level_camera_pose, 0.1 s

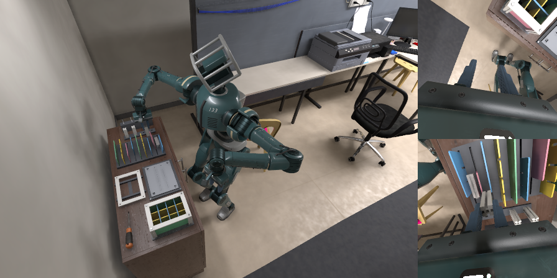R -419 998 1066, 0 100 0, -93 0 -38, 22. L 28 897 558, 0 100 0, -67 0 75, 44. Base. Camera 1975, 0 72 69, 100 1 0
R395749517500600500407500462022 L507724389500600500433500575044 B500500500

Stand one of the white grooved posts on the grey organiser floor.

R402749505500600500407500462000
